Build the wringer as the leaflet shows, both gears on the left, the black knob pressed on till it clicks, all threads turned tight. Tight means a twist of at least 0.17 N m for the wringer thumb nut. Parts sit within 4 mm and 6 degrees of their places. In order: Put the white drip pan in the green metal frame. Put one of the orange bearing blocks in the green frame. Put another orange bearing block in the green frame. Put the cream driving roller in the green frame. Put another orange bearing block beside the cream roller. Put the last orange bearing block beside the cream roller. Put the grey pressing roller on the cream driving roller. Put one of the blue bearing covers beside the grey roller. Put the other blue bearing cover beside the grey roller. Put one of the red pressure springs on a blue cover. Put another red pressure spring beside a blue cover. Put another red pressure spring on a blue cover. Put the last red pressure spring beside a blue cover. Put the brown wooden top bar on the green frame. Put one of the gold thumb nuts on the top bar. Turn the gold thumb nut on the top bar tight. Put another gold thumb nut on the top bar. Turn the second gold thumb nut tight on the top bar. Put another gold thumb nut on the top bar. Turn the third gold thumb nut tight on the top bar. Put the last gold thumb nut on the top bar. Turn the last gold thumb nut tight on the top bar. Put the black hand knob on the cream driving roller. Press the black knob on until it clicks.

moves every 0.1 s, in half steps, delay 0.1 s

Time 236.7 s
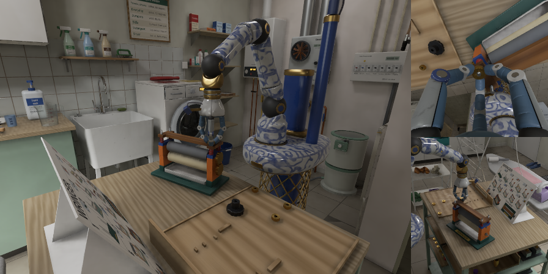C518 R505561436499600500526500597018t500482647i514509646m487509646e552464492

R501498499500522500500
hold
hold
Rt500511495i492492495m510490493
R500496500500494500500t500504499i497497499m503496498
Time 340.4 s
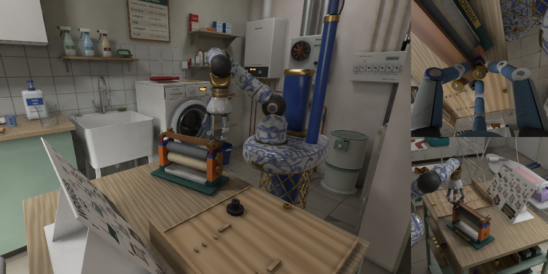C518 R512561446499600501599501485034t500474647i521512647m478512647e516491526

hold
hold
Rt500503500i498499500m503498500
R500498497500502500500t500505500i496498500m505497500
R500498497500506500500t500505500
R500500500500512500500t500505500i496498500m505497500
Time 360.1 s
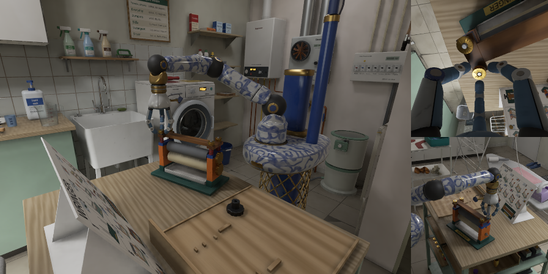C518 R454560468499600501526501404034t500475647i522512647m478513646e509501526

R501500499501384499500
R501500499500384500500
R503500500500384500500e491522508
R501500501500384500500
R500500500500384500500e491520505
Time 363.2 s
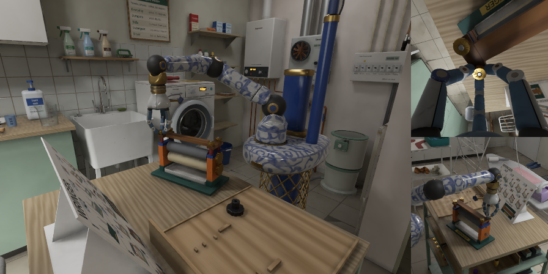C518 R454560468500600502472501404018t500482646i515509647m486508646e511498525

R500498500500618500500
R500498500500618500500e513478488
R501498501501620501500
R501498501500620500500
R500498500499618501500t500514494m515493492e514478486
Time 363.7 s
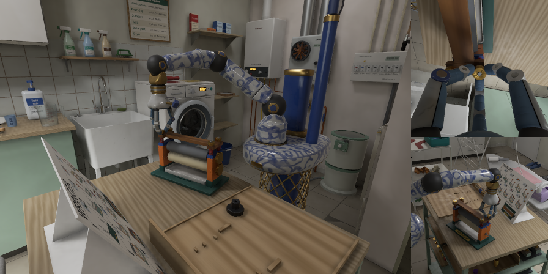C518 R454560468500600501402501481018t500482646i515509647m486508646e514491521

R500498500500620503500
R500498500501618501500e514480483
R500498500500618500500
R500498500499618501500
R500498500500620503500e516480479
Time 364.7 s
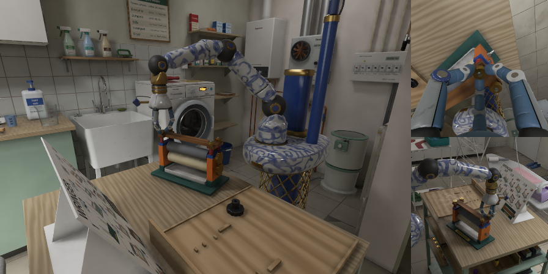C518 R455560468499600500543500590018t500483647i515509647m486509646e522481510

R500498500501566501500
R499498501501534501500
R499498501500512500500t500511495i485490491m513494493
Rt500510495i486491492m512495494
Rt500511495i485490491m513494493
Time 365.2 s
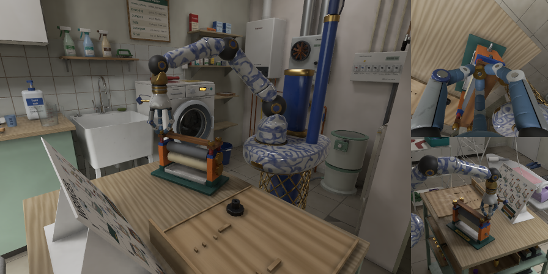C518 R454560468499600501569500573019t500483647i515509647m486509646e523480507

Rt500509496i488492493m511495495
R500498503500498500500t500503499i496497498m504498498
R500498503500494500500t500499500i501500500m499500500
R500498503501482499500t500499500i501501500m499501500e494504508
R499500501501466499500t500498500i502501500m499501500
R499500501500432500500t500498500i502501500m499501500
R500500500500402500500t500495499i505503499m496503499e491512522
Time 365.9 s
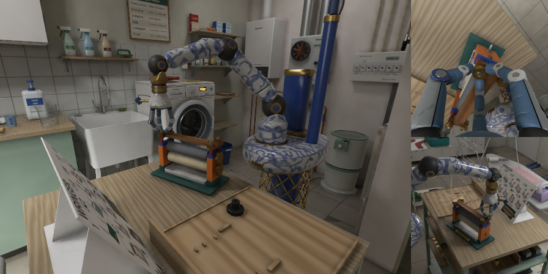C518 R454560468499600501554499584024t500480647i517510647m483510647e522481509

R501500501500388500500t500495499i505503499m495503499
R499500501500384500500t500496500i504502500m495502500
R500500500501382499500e484518524
R500500500501384499500i501500500
R497500500499384499500
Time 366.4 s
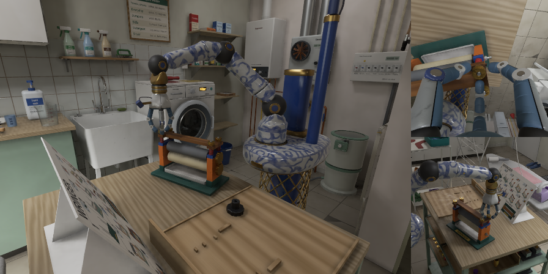C518 R454560468499600501453498588035t500475647i522513647m478513647e519485516

R499500499499384499500e483524522
R500500500500384500500
R500500500500384500500e483524519
R501500499501384499500
R499500499501384499500
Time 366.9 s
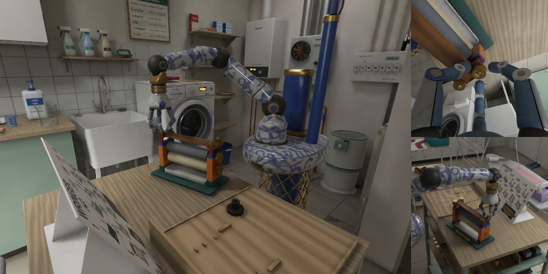C518 R454560468499600501400499500035t500474647i522513647m478513647e515491521

R499500499501384499500e484526515
R501500499500384500500
R500502500499384499500
R501500499501384499500e484528512
R501500499501384499500
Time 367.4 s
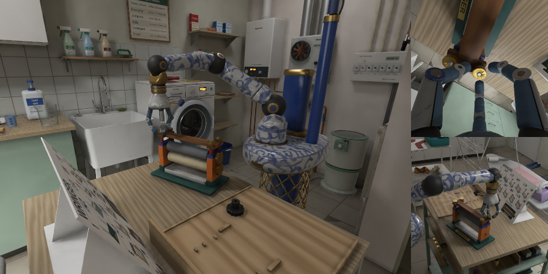C518 R454560468500600501453501412035t500474647i522513647m478513647e511497525

R501500499500384500500
R501500499500384500500e489524508
R500500500500384500500
R500500500501384499500
R503500500501384499500e489524508
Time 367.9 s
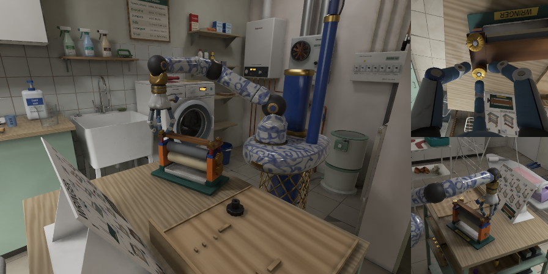C518 R454560468499600502555502417035t500474647i522513647m478513647e508503527

R503500500500384500500
R499500501500384500500e491524508
R500500500500382500500
R501500499500384500500e491522505
R501500501500384500500
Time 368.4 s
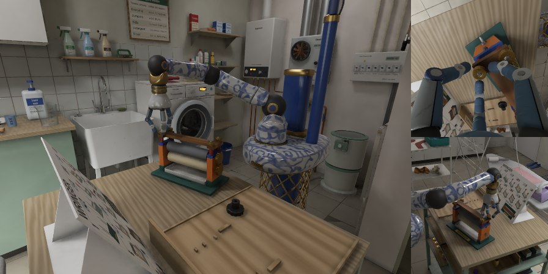C518 R454560468499600501599501510035t500474647i522513647m478513647e505510529

R500500503500392500500
R500500500501430499500e494516500
hold
hold
hold
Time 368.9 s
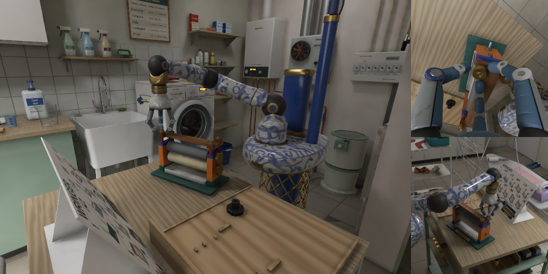C518 R454560468499600502575500567035t500474647i522513647m478513647e504513529

R501498501t500504500i498499500m502499500
R501498501499502501500t500506500i496497500m504498500
R501498501499506501500
R500498500500512500500t500506500i496497500m504497500
R499500499500528500500t500501500i496498500m504497500
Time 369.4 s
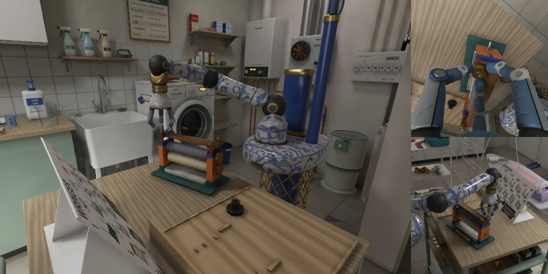C518 R455560468499600501578500563026t500480647i518510647m482511647e505512530

R500500500500548500500t500500499i496498500m504497500
R501500501500578500500i498499500m505498500e504488499
R500500500500604500500i500501500m502499500
R499500499500616500500t500507498i494497497m506496497e509480495
R499500499500618500500t500512496i488493494m511492493
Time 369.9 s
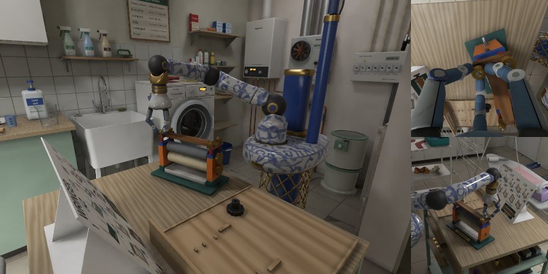C518 R454560468499600502598501481021t500481646i516509646m486510647e506508529

R499500499500620500500t500515494i483490491m516489490e509480495
R500498500499620501500m516490490
R500498500499618501500e510478493
R500498500500620500500i484492491
R500498500500620500500e510478490
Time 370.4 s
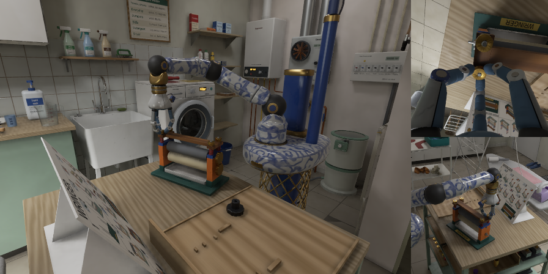C518 R454561468499600502527502404019t500482646i515508646m487510646e509502527

R499498501500618500500
R499498501500618500500e510478490
R500498500499618501500
R500498500499618501500e513476490
R500498500500620500500i483493491m514490491
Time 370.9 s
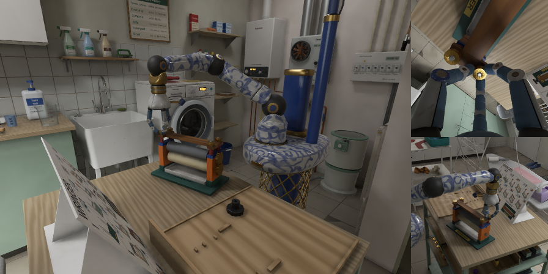C518 R454561468499600501434501425019t500482646i515508646m487510646e512495524

R499498501500620500500e514478486
R500498503499620501500
R500498503499620501500
R501498501500618500500e514478483
R501498501500618500500
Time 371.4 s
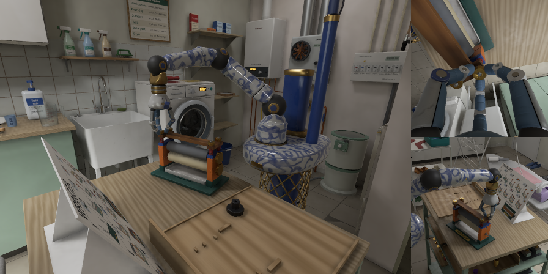C518 R454561468500600501403500525019t500482646i515509646m486509646e516489519

R501498501500618500500e516478482
R501498501501618501500m515492492
R501498501501620501500e515480480
R501498501499620501500
R501498501499618501500
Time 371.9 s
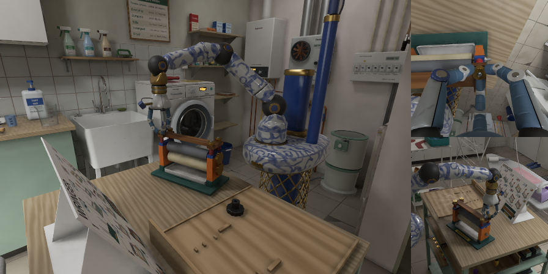C518 R454561468499600500480499598019t500482646i515509646m487510646e520484514

R501498501500618500500e513486476
R500498500500614500500
R501498501500594500500
R501498501501568501500
R501498501500536500500
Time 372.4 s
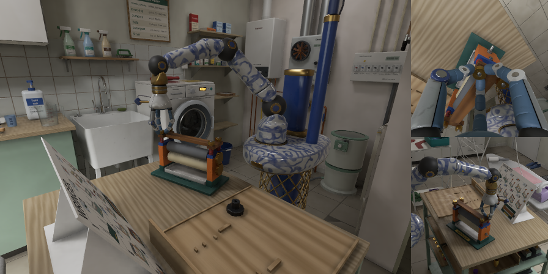C518 R454560468499600501565500576019t500482646i515508646m486510646e523480508

R501498501500512500500
Ri483494491
hold
Rt500510496i487495494m512493494
R501496501500496500500t500503498i496498498m504498498
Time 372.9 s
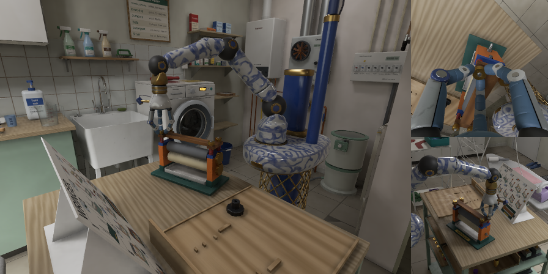C518 R454560468499600501569501572019t500482646i515509646m486510647e523480508

R501496501500492500500t500499500i501500500m500501500
R501496501501484499500t500499500i501500500m499501500e494504508
R501496501501468499500t500499500i502501500m499501500
R499498501500434500500t500498500m498501500
R499500501500402500500t500495500i505503500m494503500e490512521
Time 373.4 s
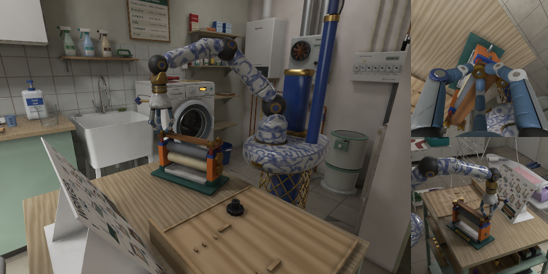C518 R454560468499600501546500589024t500479647i517510646m484511647e522481510

R500500500500386500500
R499500501500384500500m495501500e485518525
R500500500500384500500
R499500501500382500500i501501500
R500500500500384500500e483522522
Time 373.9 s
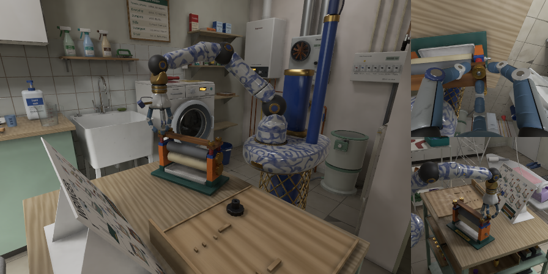C518 R454560468499600501444499583034t500474647i521512647m478513647e519485516

R500500500501384499500
R497500500501384499500
R499500499500384500500e483524519
R501500499500382500500
R500500500500384500500
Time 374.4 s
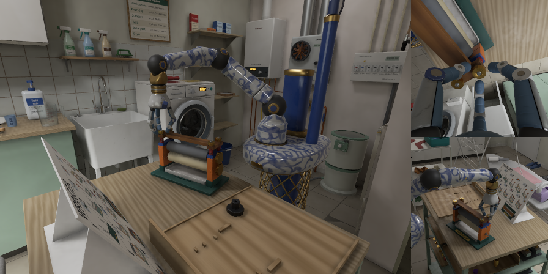C518 R454560468499600501401499489035t500474647i522513647m478513647e515491521

R500500497501384499500e483526514
R500500497501384499500
R500502500501384499500
R501500499500384500500e486526514
R501500499500384500500
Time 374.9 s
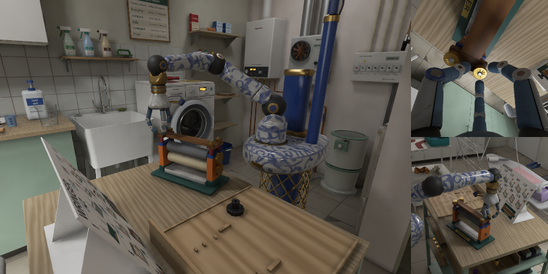C518 R454560468499600501463501407035t500474647i522513647m478513647e511497525

R500500500501384499500
R501500499501384499500e486526508
R501500499500384500500
R501500501500384500500e489524508
R503500500500384500500
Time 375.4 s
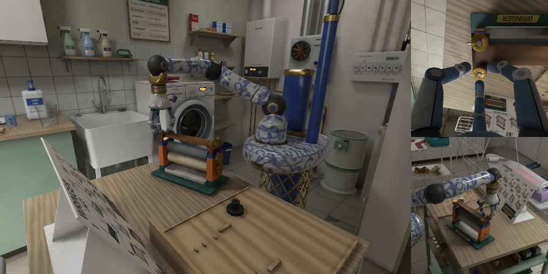C518 R454560468499600501564502423035t500474647i522513647m478513647e508504528

R501500499500384500500e490524507
R500500500500382500500
R501500501500384500500e490522504
R501500501501384501500
R501500501501384501500e490524504
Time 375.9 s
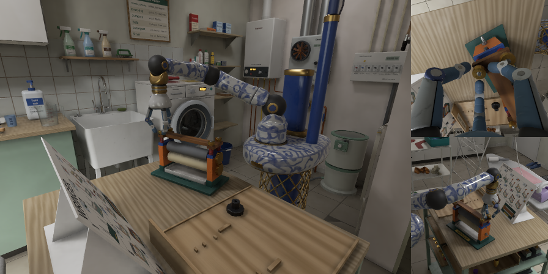C518 R455560468499600501598501521035t500474647i522513647m478513647e506510529

R500500500500392500500
R500500500501432499500
R500500500500474500500
R500500500500496500500
hold
